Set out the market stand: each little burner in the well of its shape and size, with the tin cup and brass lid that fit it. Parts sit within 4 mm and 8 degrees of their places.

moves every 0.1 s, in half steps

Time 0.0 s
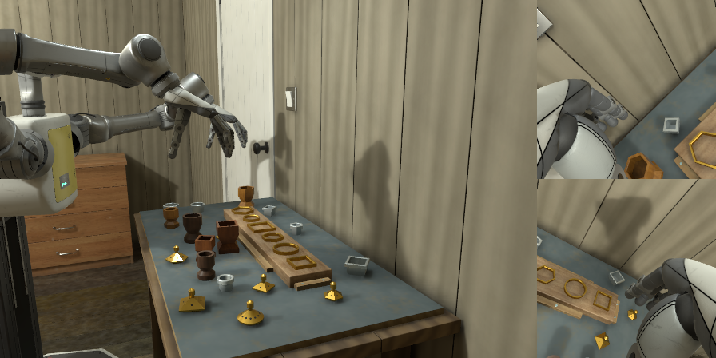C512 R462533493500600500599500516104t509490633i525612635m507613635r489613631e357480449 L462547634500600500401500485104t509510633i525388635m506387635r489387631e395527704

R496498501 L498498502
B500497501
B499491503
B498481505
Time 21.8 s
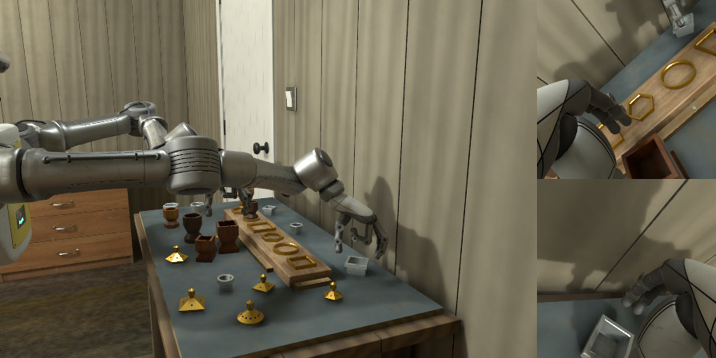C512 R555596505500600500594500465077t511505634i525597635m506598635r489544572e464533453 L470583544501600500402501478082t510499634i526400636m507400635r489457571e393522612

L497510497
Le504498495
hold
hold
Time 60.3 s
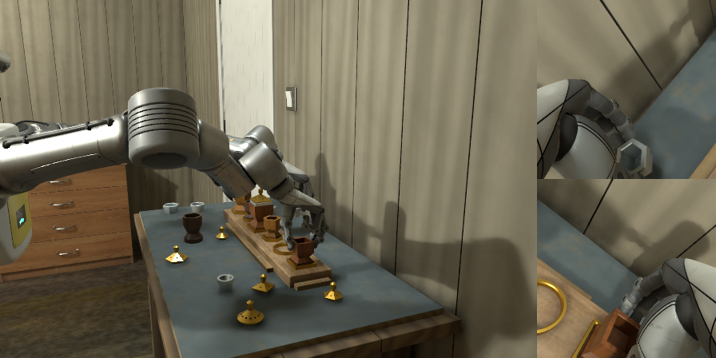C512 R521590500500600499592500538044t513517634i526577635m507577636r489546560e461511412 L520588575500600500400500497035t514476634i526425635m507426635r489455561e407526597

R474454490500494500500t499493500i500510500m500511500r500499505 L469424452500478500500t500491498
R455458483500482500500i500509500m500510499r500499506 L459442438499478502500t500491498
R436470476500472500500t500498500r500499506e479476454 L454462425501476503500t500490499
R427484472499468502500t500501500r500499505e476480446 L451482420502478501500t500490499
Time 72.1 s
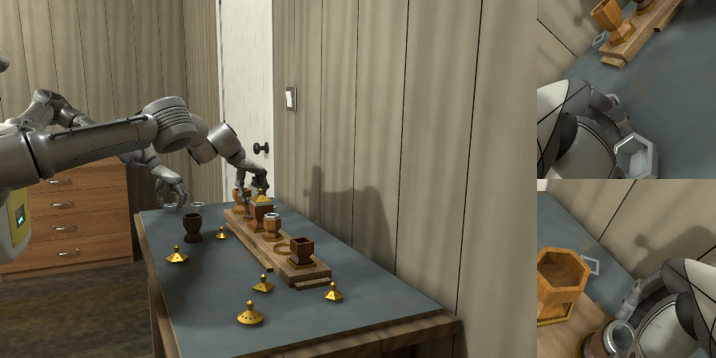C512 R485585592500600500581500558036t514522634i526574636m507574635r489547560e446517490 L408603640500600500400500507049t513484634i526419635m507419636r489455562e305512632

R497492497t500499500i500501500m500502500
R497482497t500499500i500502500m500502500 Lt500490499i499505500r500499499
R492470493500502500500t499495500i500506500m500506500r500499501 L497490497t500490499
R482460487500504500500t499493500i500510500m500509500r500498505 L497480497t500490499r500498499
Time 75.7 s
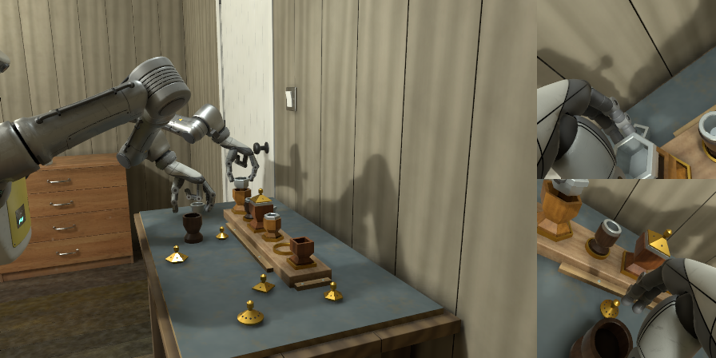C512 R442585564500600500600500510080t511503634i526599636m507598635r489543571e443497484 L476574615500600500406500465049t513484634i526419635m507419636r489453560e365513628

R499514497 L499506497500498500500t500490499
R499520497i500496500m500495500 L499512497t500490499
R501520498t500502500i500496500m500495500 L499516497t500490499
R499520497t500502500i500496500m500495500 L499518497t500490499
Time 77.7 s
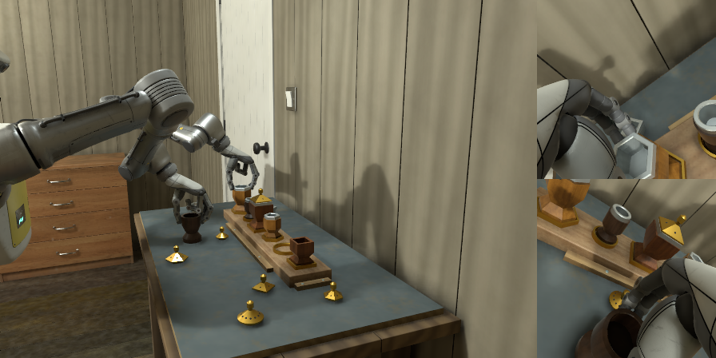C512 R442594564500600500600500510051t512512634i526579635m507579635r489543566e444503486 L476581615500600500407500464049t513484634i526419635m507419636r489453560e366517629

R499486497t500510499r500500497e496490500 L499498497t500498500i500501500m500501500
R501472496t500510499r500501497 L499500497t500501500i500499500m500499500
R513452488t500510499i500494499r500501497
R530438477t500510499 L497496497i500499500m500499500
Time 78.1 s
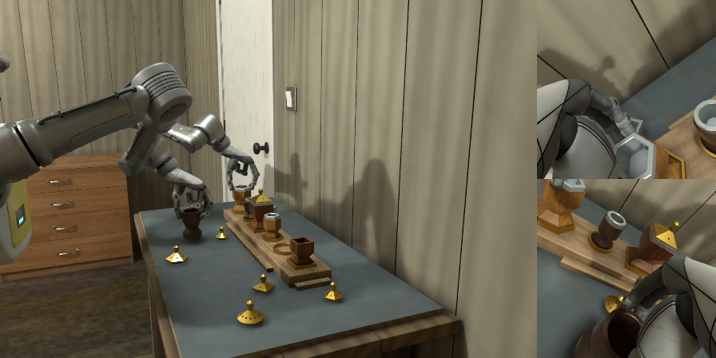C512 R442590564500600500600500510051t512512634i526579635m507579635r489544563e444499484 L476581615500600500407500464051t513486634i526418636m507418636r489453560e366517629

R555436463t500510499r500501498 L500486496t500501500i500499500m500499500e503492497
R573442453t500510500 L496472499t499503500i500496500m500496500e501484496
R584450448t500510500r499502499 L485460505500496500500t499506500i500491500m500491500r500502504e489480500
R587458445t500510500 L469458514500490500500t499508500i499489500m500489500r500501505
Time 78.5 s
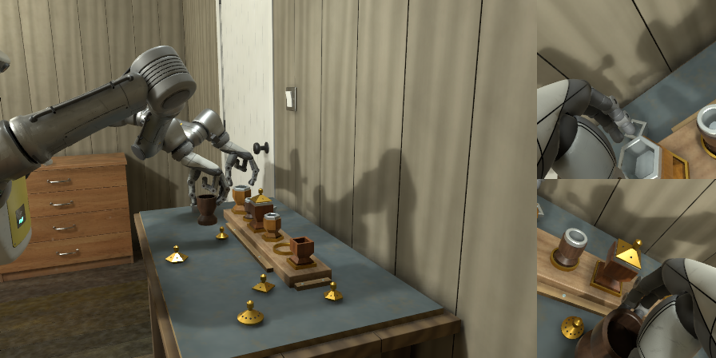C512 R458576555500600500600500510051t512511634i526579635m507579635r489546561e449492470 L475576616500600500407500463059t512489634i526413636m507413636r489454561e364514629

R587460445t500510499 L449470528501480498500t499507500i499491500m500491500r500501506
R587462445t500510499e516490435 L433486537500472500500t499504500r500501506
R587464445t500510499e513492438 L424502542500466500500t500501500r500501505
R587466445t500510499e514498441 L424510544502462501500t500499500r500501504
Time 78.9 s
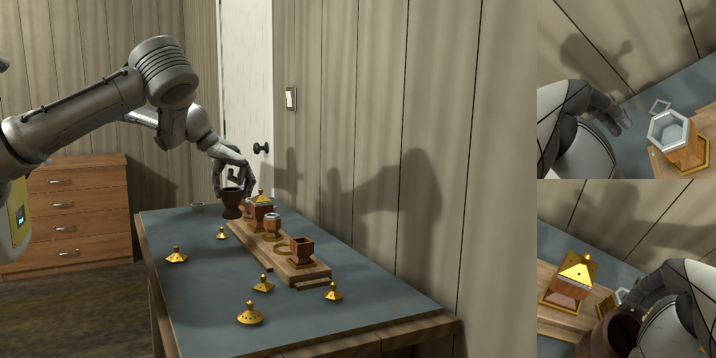C512 R477568543499600500599501510051t512512634i526579635m507579635r488547560e453489454 L462573623501600500416501446075t511495634i526405636m507404636r489456569e353512632

R590472442t500510499e514504446 L424518544501462503500r500501502
R593480441t500510499e515510450 L424524542499462502500
R590494442t500510500e514518456 L426528543499462502500
R587510445e516526463 L429532541499464502500
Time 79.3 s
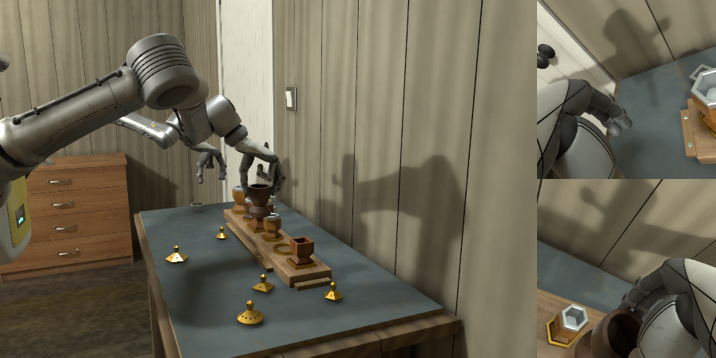C512 R498565531499600500599501510051t512512634i526579635m507579635r488547560e455491442 L446578633501600500435500424074t511494634i525404636m507404636r489457571e341512634

R573532453 L433544537499464502500
R557552464t500510499 L443550532502466501500
R534562477t500510499 L457558522502474501500
R516560487 L472556513499482502500
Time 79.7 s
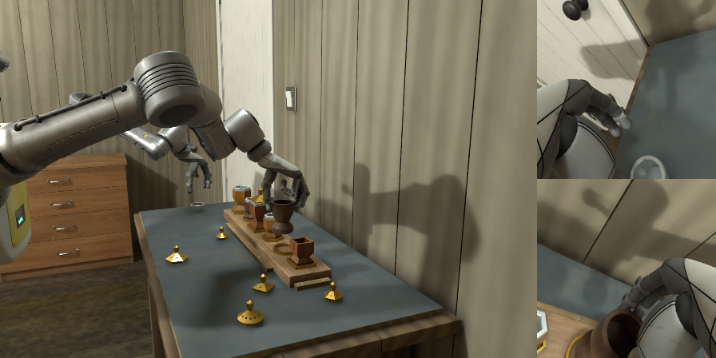C512 R510573524499600500600501510051t512512634i526579635m507579635r488547560e459499437 L434587640501600500454500411074t511494634i525404636m507404636r489457571e336516636

R505544493 L485542505
R500526496e505516508 L496524500
R497510497 L499508497502500501500
hold
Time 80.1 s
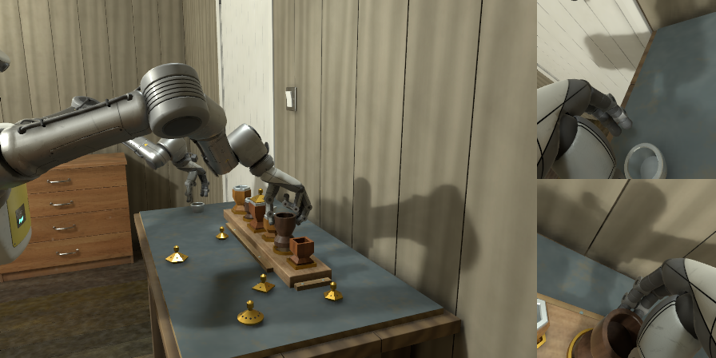C512 R511582523500600500600500510051t512512634i526579635m507579635r488547560e461502438 L432596642500600500459500409074t511494634i525404636m507404636r489457571e336518636

hold
L499498497
R499498497 L499500497i500501500m500502500
R501502498 L499504497t501497500i500504500m500505500
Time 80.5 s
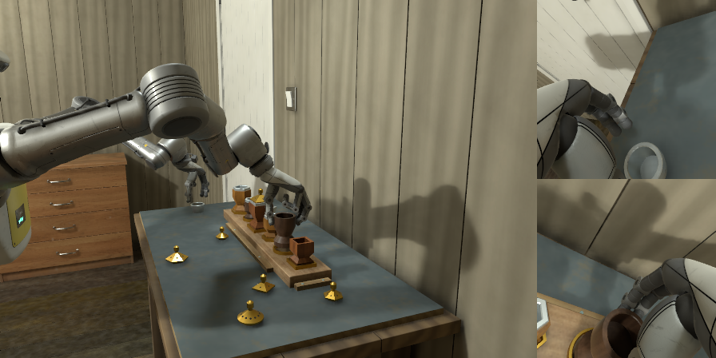C512 R511582523500600500600500510051t512512634i526579635m507579635r488547560e461503438 L432596642500600500459500409073t511494634i525405636m507405636r489457571e337518636

R501506498 L499508497
R499508497 L499514497t501497500i500504500m500505500
R499508497 L499516497t501496500i500504500m500505500
R499508497 L499516497i500504500m500506500
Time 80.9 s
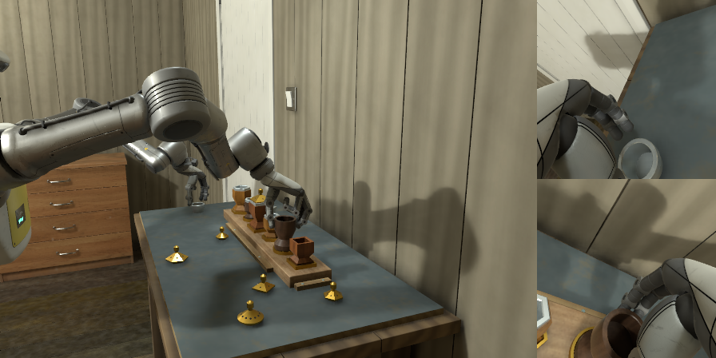C512 R512585523500600500600500510051t512512634i526579635m507579635r488547560e461504438 L432600642500600500459500409062t512490634i525411636m507412636r489457571e337520636

R499508497 L499514497t501496500i500504500m500506500
R497506497 L499512497t501496500i500505500m500506500e513502499
L499508497t501496500i500505500m500506500
L499502497t501496500i500505500m500506500
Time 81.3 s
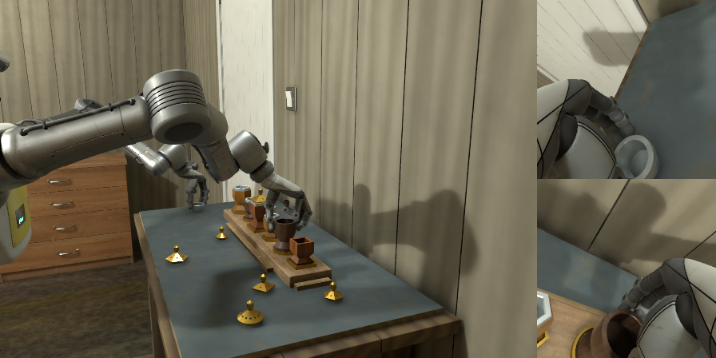C512 R512586523500600500600500510051t512512634i526579635m507579635r488547560e461505438 L432603642500600500459500409052t513485634i525416636m507419636r489457571e338520636

L499500497t501496500i500506500m500506500
R499498497 Lt500501500i500506500m500501499
L499498497t500501500i500506500
Lt500496500i500501500m500503499
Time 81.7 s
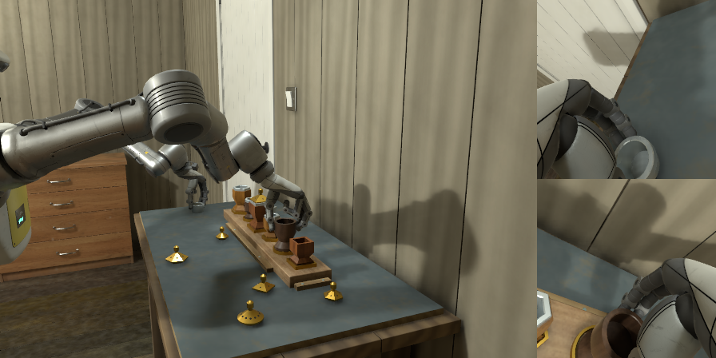C512 R512586523500600500600500510051t512512634i526579635m507579635r488547560e461505438 L432603642500600500459500409048t513486634i526421636m507422635r489457571e339520636

Lt501489499i500502499m500506499r500500498
Lt501488499r500500497
Lt501488499i499504499m500506499r500500497
Lt501489499r500500497
Lt501490499r500500497
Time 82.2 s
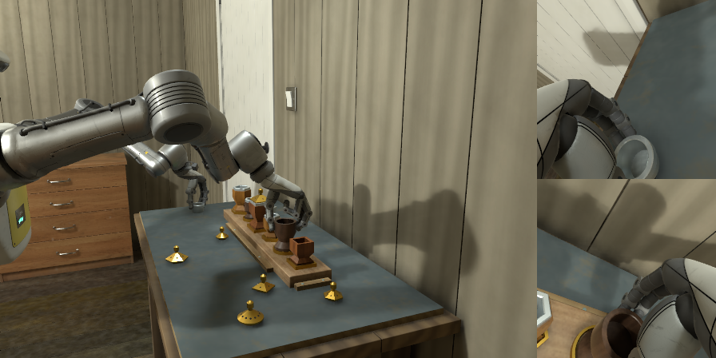C512 R512586523500600500600500510051t512512634i526579635m507579635r488547560e461505438 L432603642500600500459500409046t513484634i526421635m507422636r489456568e339520636

Rt501507500i499496499m500497499 L499496497t501490499r500500497
R497500497t500502500i500499500m500499500 L499486497
Rt500499500i500501500m500501500 L499472497t501490499r500499497
L501448492
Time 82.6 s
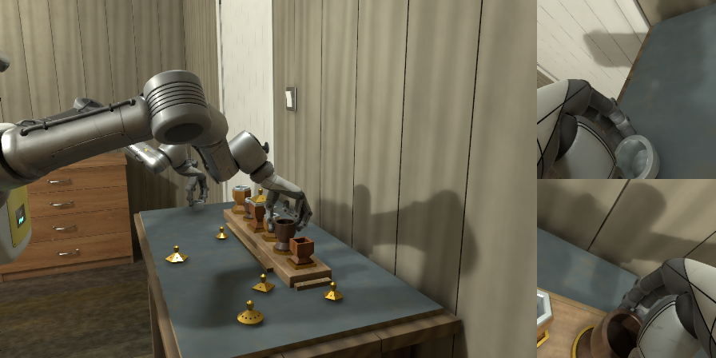C512 R512586523500600500600500510054t512510634i526580636m507580635r488547560e461505438 L432599641500600500459500409047t513484634i525421635m507422636r489456563e338519636

R499496497t500499500i500501500m500501500 L506430485
R499488497t500499500i500501500m500501500 L518418470500504500500t501490499r500499498
R500478494t499497500i500503500m500503500 L528414453500506500500
R505472482t499495500i500509500m500509500r500498503 L539422438500508500500e541470488
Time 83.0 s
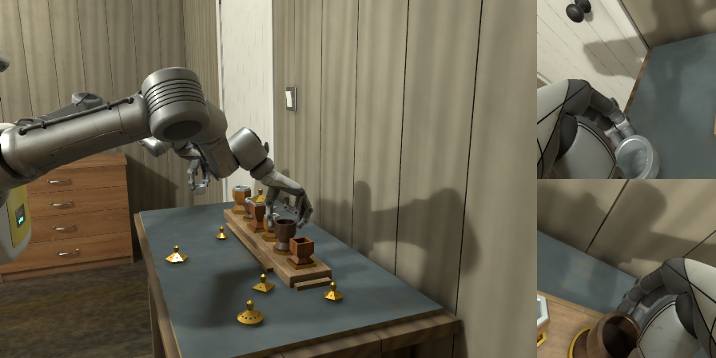C512 R512584523500600500600500510057t512509634i526582636m507582635r488547560e461504438 L436584636500600500457500410047t513484634i525421635m507422636r489455561e339514635

R512470468500498500500t499493500i500513500m500513500r501497507 L547436428500510500500t501490499r500499499
R524478443500494500500t499496500i499510500r501497507e495488456 L552446419500512500500
R531488424500490500500t500499500r500499506e496492438 L553456415500512500500
R536494411500488500500t500502500r500500504e495502428 L556464414500512500500
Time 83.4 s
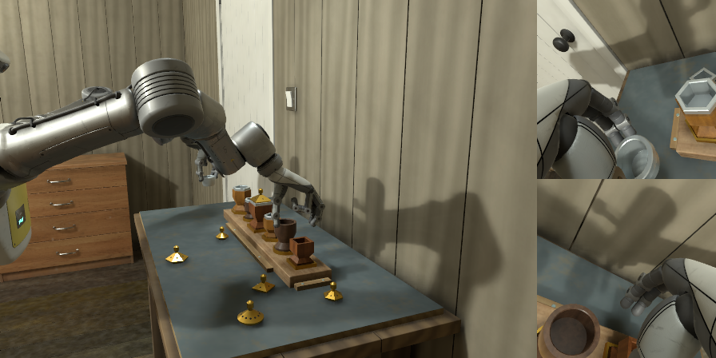C512 R518580510500600500599500515075t511504634i525594636m507594635r489543569e460501427 L448572617500600500448500414047t513484634i525421635m507422636r489454560e351509632

R540496406500488500500t501503500r500500503e494506425 L557472412500510500500
R540500406502486501500e492510426 L555476412500510500500
R540502406502486501500t500502500e489510432 L555478412500512500500
R538510405500488500500e489514438 L557482412500512500500
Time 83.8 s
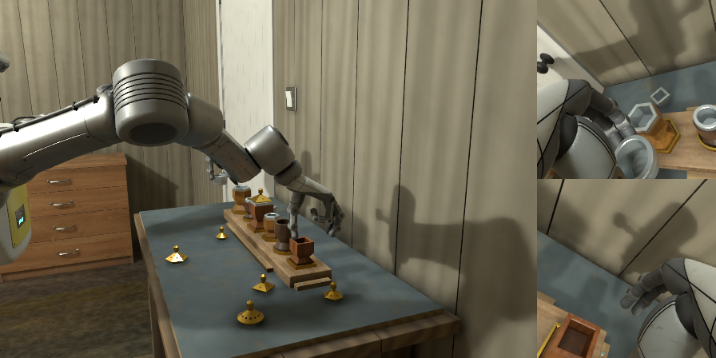C512 R527580489500600500597500525072t511506634i525594636m507594635r489543571e458502410 L461567598500600500441500419047t513484634i525421635m507422636r489454560e367507626

R537516409500488500500e489518444 L557480412500512500500
R534528415500488500500e492524454 L557480412500512500500
R530540426501488498500e498528467 L555480412499512497500
R520546448501492498500 L555482412499512497500
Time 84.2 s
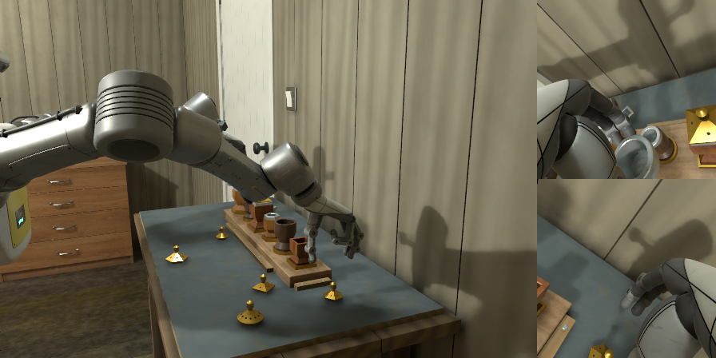C512 R534588472500600500594500534072t511507634i525594636m507594635r489543571e455506399 L474563579500600500434500425047t513484634i525421635m507422636r489454560e383505616

R509546469500496500500 L556482414501512498500
R504534489 L555482416500510500500
R501520498 L553482415498510499500t501490499m499507498e564496432
R496508500 L554482414499512497500e562496427
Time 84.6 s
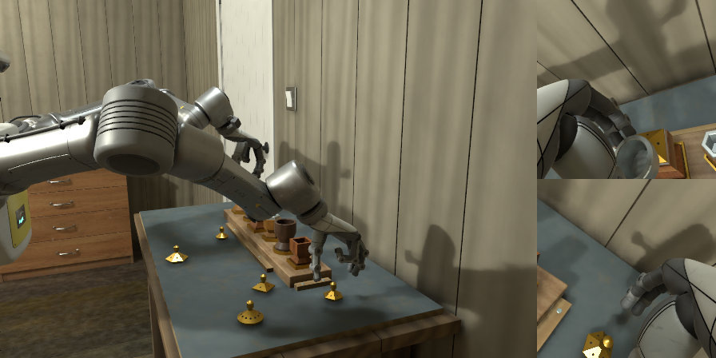C512 R536595469499600500594500535072t511507634i525594636m507594635r489543571e456511397 L485560562499600500429499429046t513484634i525421635m507422636r489454560e397504602

L554482414501512498500e559500424
L554486414501512498500e555506422
L554494414499512497500e554510420
L555502416499512497500
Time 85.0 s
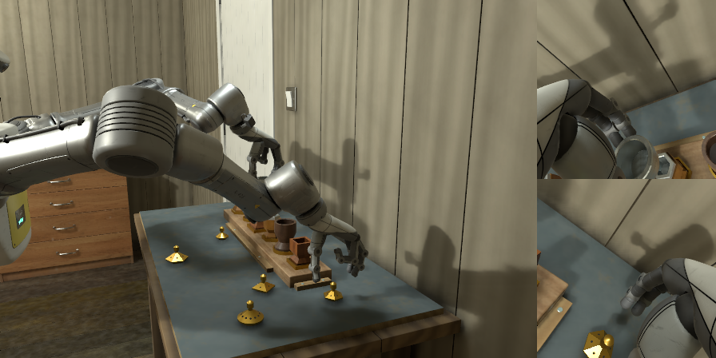C512 R535595469500600500594500535072t511507634i525594636m507594635r489543571e456511397 L499558540499600500423499437046t513484634i525421635m506422636r489454560e409504585

L555512418499510497500
L550528425499508497500
L541544436499506497500t500490499
L526554459501504498500t500490499
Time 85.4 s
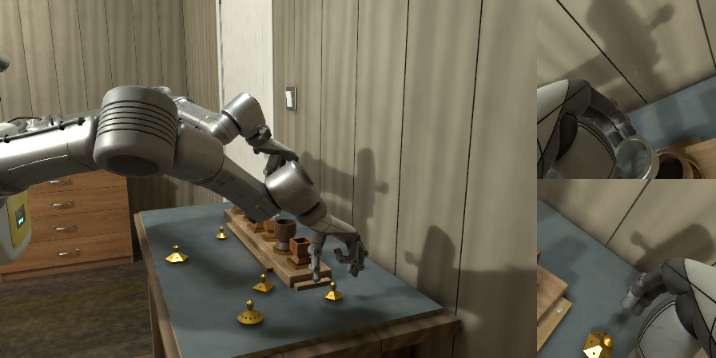C512 R535595469500600500594500535072t511507634i525594636m507594635r489543571e456511397 L510565525499600500419499441046t513484634i525421635m506422636r489454560e418510569

L512554479t500490499e516534470
R497496503 L502540494t500490499
L498524499t500490499
Lt500490499
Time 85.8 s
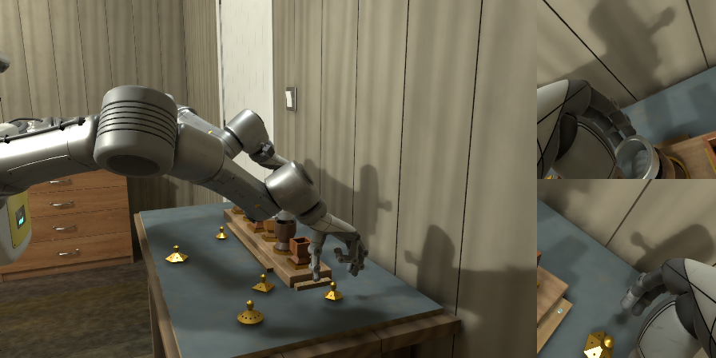C512 R535595470500600500594500535072t511507634i525594636m507594635r489543571e456511397 L511573523499600500419500442046t513484634i525421635m506422636r489454560e420515565

Lt500490499
L497498501t500490499
Lt500490499m501507498
Lt500490499
Lt500490499
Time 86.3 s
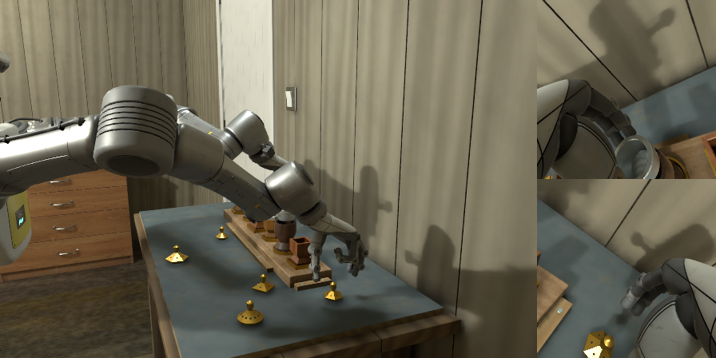C512 R535595469500600500594500535072t511507634i525594636m507594635r489543571e456511397 L512574523500600500419500442046t513484634i525421635m507422636r489454560e420516565

R497498503 L494498504t500490499
R496498505 Lt500490499
R496496505 L496498505t500490499
Lt500490499
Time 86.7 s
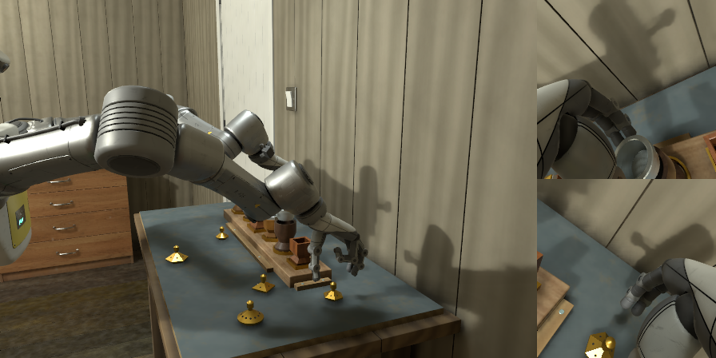C512 R535595470500600500594500535072t511507634i525594636m507594635r489543571e456511398 L511574524500600500419500442046t513484634i525421635m507422636r489454560e420516566

Lt500490499
Lt500490499
Rt500503500i500498500m500497500 Lt500490499
R497502501t501505500i500496500m500495500 L497502503t500490499
R497504501i500496500m500495500 L497508503t500490499
R497506501t501504500i500496500m500495500 L497512503502500501500t500490499
